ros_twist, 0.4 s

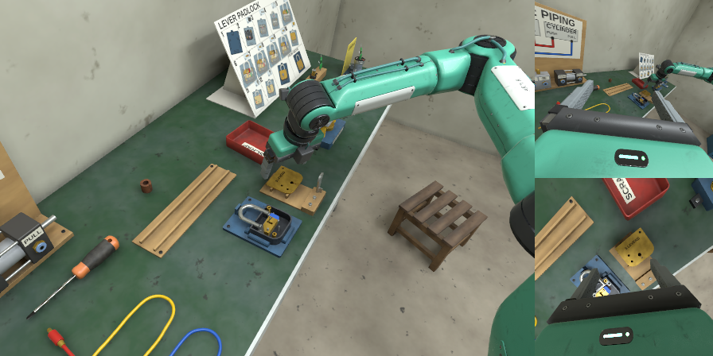R 464 -511 108, 17 -22 -96, -73 -68 3, 95. L 506 68 316, 42 -91 -7, -89 -43 15, 110. Base. Camera 410 115 675, 10 -71 -70, -98 -21 7

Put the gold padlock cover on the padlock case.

right_twist: {linear: {x: -0.003, y: -0.097, z: -0.079}, angular: {x: -0.03, y: -0.14, z: 1.08}}
right_gripper: {position: 0.095}
left_twist: {linear: {x: 0.000, y: 0.000, z: 0.000}, angular: {x: 0.00, y: 0.00, z: 0.00}}
left_gripper: {position: 0.110}
cmd_vel: {linear: {x: 0.000, y: 0.000}, angular: {z: 0.000}}
